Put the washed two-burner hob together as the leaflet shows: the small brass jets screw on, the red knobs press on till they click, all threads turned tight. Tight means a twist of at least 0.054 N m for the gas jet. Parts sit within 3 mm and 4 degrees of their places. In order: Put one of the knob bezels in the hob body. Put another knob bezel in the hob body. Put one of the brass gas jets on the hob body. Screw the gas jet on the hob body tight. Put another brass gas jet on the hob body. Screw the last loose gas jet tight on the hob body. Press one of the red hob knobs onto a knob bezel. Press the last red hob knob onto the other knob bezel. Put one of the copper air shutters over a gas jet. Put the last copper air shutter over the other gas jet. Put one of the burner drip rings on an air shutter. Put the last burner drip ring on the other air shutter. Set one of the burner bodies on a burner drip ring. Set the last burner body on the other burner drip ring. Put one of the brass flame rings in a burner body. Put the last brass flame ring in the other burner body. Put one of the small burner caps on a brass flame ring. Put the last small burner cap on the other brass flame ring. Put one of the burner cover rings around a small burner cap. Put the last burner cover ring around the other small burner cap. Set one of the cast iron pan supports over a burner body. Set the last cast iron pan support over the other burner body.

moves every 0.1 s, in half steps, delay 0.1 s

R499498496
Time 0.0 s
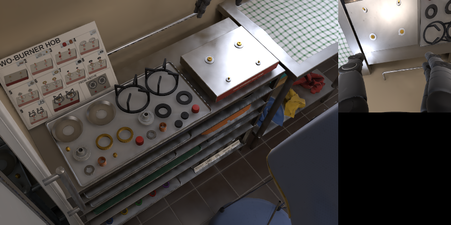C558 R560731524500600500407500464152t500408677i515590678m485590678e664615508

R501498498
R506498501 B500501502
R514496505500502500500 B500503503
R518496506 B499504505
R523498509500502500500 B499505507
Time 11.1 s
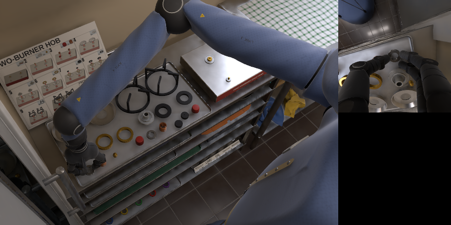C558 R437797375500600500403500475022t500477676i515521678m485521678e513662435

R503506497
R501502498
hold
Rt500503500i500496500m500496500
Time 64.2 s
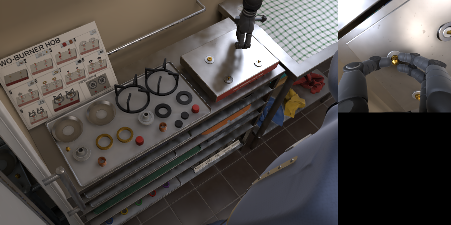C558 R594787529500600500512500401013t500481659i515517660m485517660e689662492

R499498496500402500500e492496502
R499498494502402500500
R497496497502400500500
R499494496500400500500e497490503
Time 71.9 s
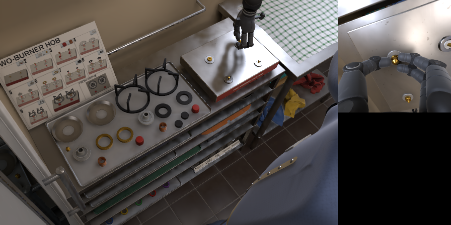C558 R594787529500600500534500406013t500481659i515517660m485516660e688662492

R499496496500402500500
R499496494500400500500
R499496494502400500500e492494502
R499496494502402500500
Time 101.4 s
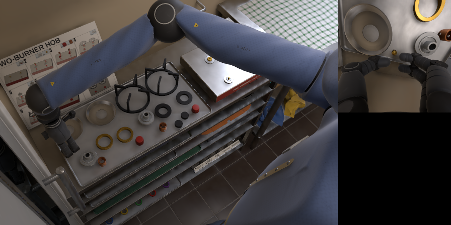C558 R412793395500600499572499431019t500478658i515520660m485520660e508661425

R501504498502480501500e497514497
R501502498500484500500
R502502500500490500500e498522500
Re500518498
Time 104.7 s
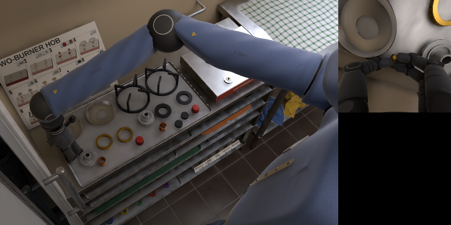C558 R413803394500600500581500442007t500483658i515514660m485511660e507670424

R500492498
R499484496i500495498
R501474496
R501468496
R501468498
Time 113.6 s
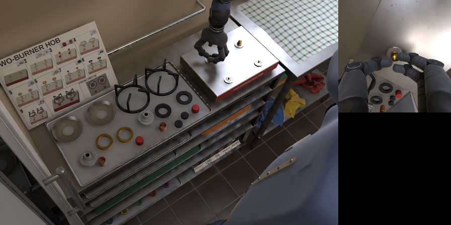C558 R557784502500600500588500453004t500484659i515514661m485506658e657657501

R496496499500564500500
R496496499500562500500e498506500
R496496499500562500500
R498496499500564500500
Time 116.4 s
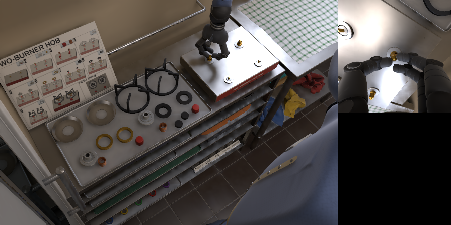C558 R559785506500600500418500557004t500483659i515513661m485506658e661668500

R502496493500564500500
R502496493500562502500
R501496494500552500500e502506500
R501496494500536500500
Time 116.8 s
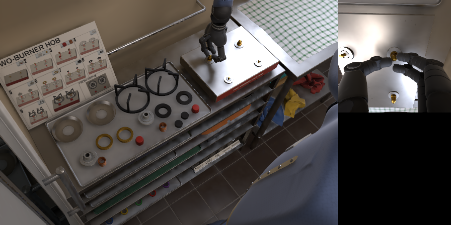C558 R559785505500600500447500585004t500483659i515513661m485506658e663669500

R499496496500520500500
hold
hold
R497496497500498500500t500504498i500495497
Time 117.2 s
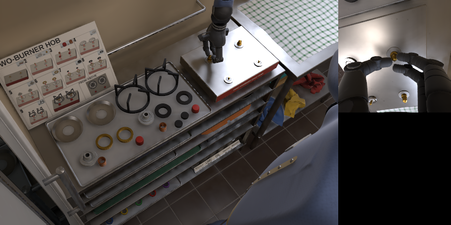C558 R560785505500600500469500595004t500483659i515513661m485506658e663669500

R497496497500496500500t500501499i500498499
R498496499500494500500t500499500i500501500m500501500
R498496499500494500500t500498500i500502500m500502500
R499498496t500496500i500504500m500504500
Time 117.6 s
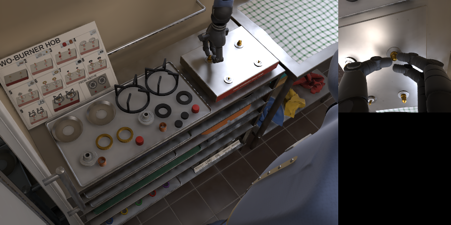C558 R560785505500600499467500594004t500483659i515513661m485506658e663669500

R498500492502498500500t500495500i500505500m500505500
R495502489t500495500i500505500m500510501
R491502488500496500500t500501500i500501500m500507502
R494502491500478500500t500503500
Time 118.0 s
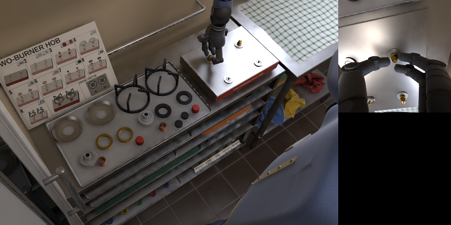C558 R559785504500600500465500594014t500478659i515518661m485512658e662670500

R499500496500454500500t500504499m500502501e494496501
R501498498500428500500
R501494498500412500500
R501496498500404500500e498492500
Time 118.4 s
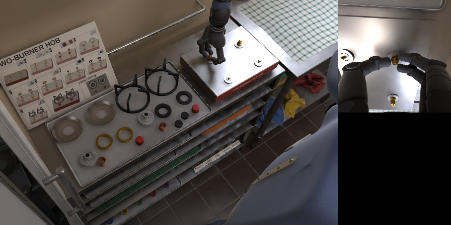C558 R558786504500600500438500579014t500481659i515518660m485516660e661669500

R502496500500400500500
R500496500500400500500
R502498500500402500500e497492503
R500498500502402500500
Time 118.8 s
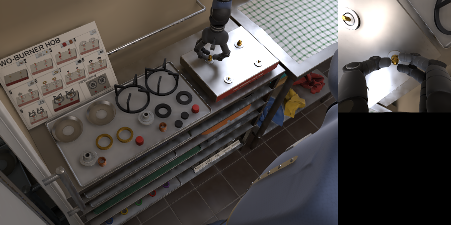C558 R558786504500600499402500519013t500481658i515517660m485517660e661667500

R500496500502402500500
R500494498500402500500e496488501
R500498498500402500500
R498496499500400500500
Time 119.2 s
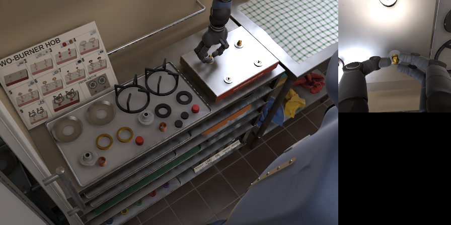C558 R558786504500600500413500451013t500481658i515517660m485517660e660665501

R500498498500402500500e496490501
R498496499500402500500
R497496497502402500500
R497498497502400500500
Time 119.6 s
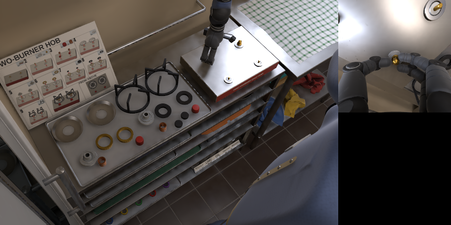C558 R558786505500600499468499405013t500481658i515517660m485517660e659662501

R497496497500400500500e494486501
R497496497500402500500
R497496497500402500500
R499498496500402500500
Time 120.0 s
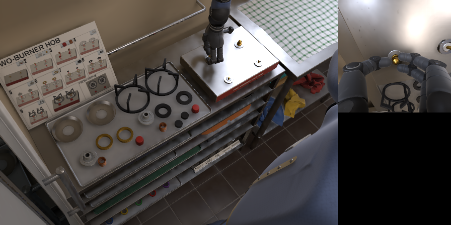C558 R557786505500600500538500408013t500481658i515517660m485517660e657659501

R499496496500400500500e496486501
R499496496500402502500
R499494494500400502500
R501498494502402500500e492492500
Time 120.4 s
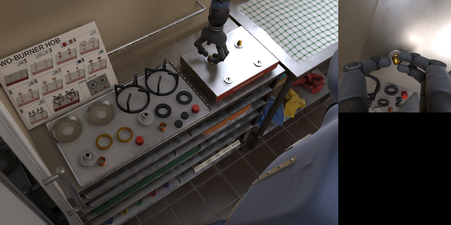C558 R557786505500600499590500456013t500481658i515517660m485517660e656657501

R501496494502402500500
R501496494500402500500e492486500
R501496496500400500500
R501496496500412500500
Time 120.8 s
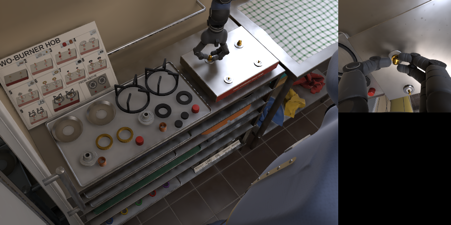C558 R557786504500600500597500526013t500481658i515517660m485517660e655654501

R501498496500430500500i500499499m500499500
R501496496500454500500t500504500i500494499m500495500
R501498496500474500500
R499496496500488500500t500504500i500495500m500495500
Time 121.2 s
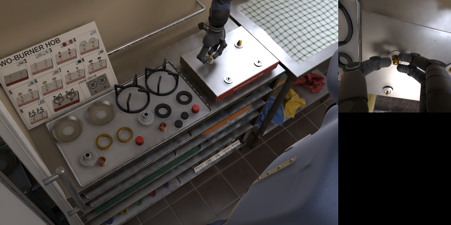C558 R557786504500600500573500568013t500481658i515517660m485516660e655653501

R500496498500494500500t500504500i500496500m500495500
Rt500499500i500495500m500500501e500496500
Rt500498500i500495500m500501500
R500498498502514500500t500501499i500501500m500499499
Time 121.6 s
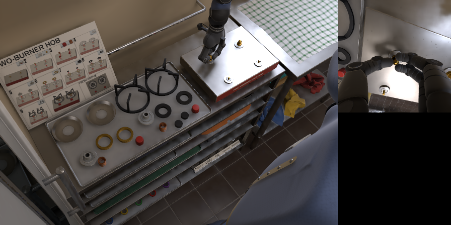C558 R557786504500600499566501575003t500485659i515511660m485511660e655652501

R500498498500536500500t500504498i500500498m500497498
R500498498500562500500t500506498i500499498m500495498
R500496498500584500500t500504499e506514501
R500496498500598500500t500504498i500498499
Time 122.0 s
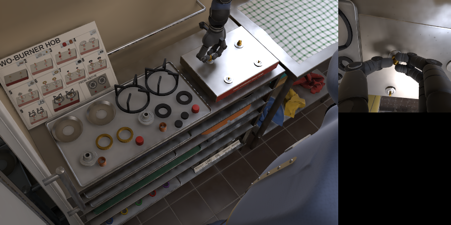C558 R557786504500600499578500562003t500485658i515510659m485511660e655653501

R500498500500602500500
R500498500500602500500i500497499m500496498e506514501
R500498500500602500500t500504498
R500498500500602500500
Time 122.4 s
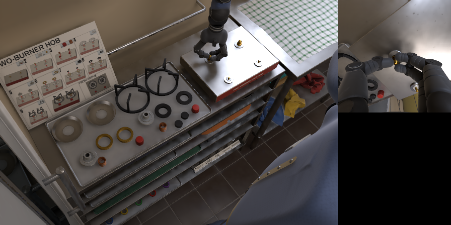C558 R557786504500600500599500488001t500486658i515509659m485510660e656656501

R502498500500602500500e504518499
R501498498500602500500
R501498498500600500500
R501498498500602500500e504516499
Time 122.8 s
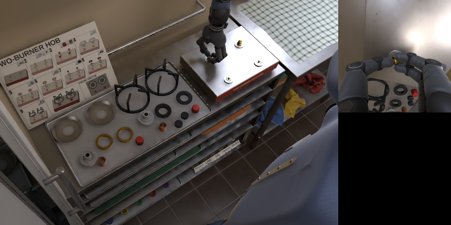C558 R557786505500600500565500424001t500486658i515509659m485510660e658659501

R501498498500602500500
R501498498500602500500
R501498496500600500500e504514499
R501498496500598498500
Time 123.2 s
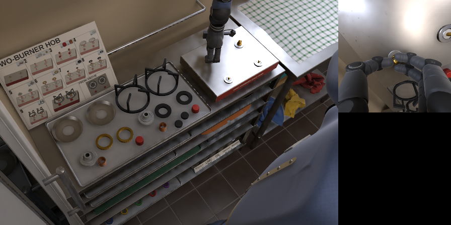C558 R558786505499600500496500400000t500486658i515509659m485510659e659662501

R501498496500598500500
R501498496500596500500e506514501
R501498496500598500500
R501498496500598500500e500508502
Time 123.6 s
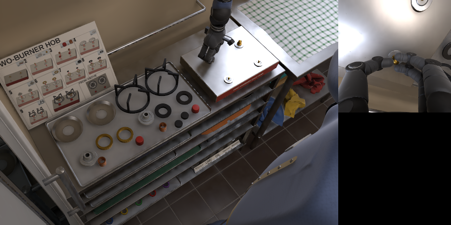C558 R558786505500600500432500427000t500486658i515509659m485510659e660664501

R499498496500596500500
R499498494500596500500
R499498494500598500500
R499498496500598500500e502510500
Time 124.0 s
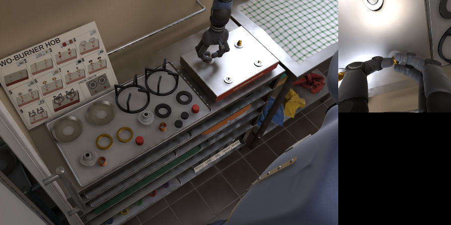C558 R559786504500600500402500480000t500486658i515509659m485509659e661666500

R499498496500598500500
R497498497500596500500
R497498497500596500500e504510499
R497498497500598500500
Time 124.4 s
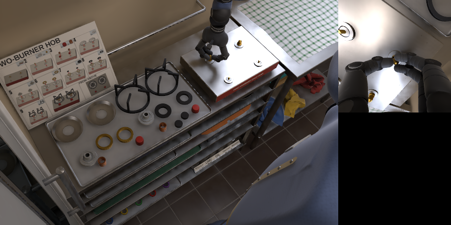C558 R559786504500600500417500556000t500486658i515508659m485509659e661668500

R497498497500588500500
R497498497500570500500
R500498498500546500500
R500498498500520500500
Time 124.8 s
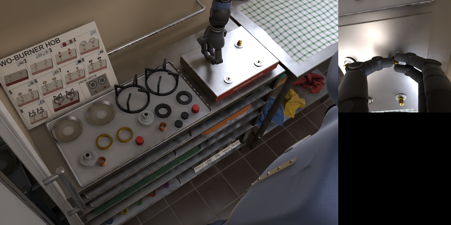C558 R558786503500600500460500592000t500486658i515508659m485509659e661670500

hold
hold
Rt500503498m500498499
R500498498500498502500t500501500i500499500m500499500
R500498498500494502500t500499500i500501500m500501500
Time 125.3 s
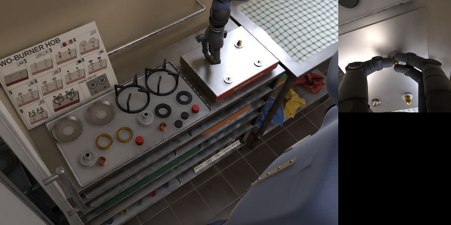C558 R558786503500600500474500597000t500486658i515508659m485509659e661671500

R500498498500488500500t500498500i500503500m500503500e496492501
R500498498500472500500t500496500i500504500m500504500
R500498498500452500500t500496500i500505500m500505500
R501498498500428500500
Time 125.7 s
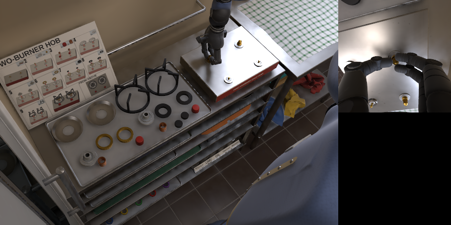C558 R558786504500600500465500594005t500484658i515511659m485511659e661669500

R501496498500412500500t500499500i500504501m500504501
R502494500500402500500e500492500
R502496500502402500500i500503501
R500496498502402500500e496490501
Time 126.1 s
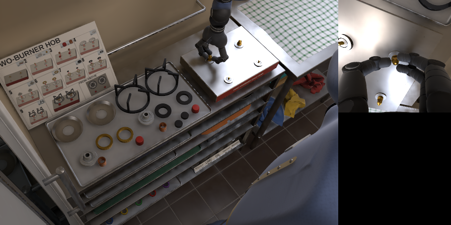C558 R558786504500600499418500558012t500481658i515515660m485516659e661669500

R501498498500402500500
R500496500500402500500e498490500
R502498500500400500500
R500496500502400500500m500501500
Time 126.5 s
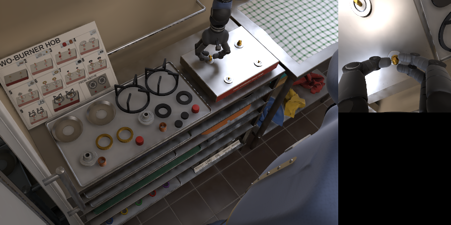C558 R559786504500600500400500490013t500481658i515517660m485516660e661666500

R498496500502402500500e494490501
R498496499500402500500
R498496499500402500500
R500496498500400500500e496488501
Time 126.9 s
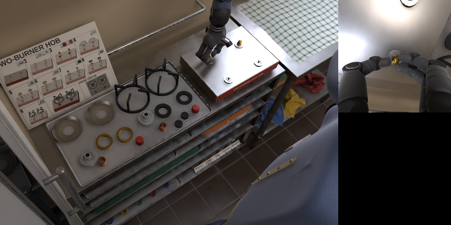C558 R558786505500600500426500433013t500481658i515517660m485517660e660664501

R499496496502400500500
R497496497502400500500
R497498497500402500500e494490501
R497496497500402500500
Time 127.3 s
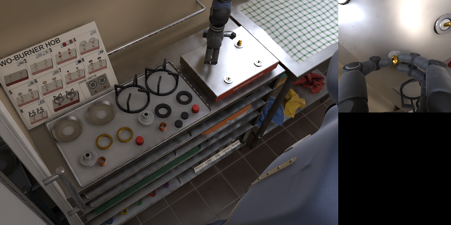C558 R558786505500600500497500400014t500481658i515517660m485517660e659662501

R497496497502402500500
R497498497502400500500
R499496496500400500500e496486501
R499496496500402500500
